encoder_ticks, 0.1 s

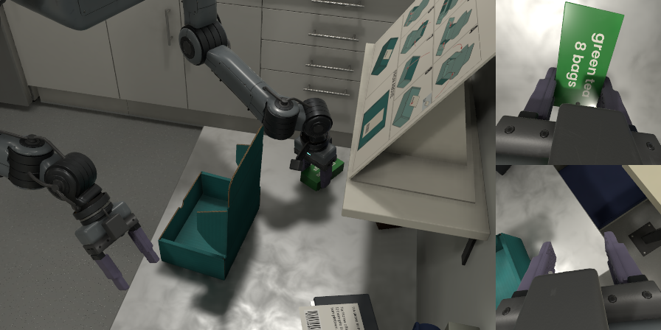R joints -41 31 -11 128 9 -46 26, 327 -275 157, 64 0 -77, 0 -100 0, 66. L joints -2 -1 -11 84 57 -77 37, 385 271 20, 2 17 -99, 99 -13 0, 54. Torso joints 581. Base. Camera 857 -643 990, -44 59 -68, 79 61 1
1582,2401,1926,3509,2147,1527,2342,66,2023,2035,1924,3003,2702,1174,2469,54,581,0,0,2048

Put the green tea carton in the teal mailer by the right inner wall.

1582,2400,1925,3508,2147,1528,2342,66,2023,2050,1904,3017,2723,1154,2466,52,581,0,0,2048
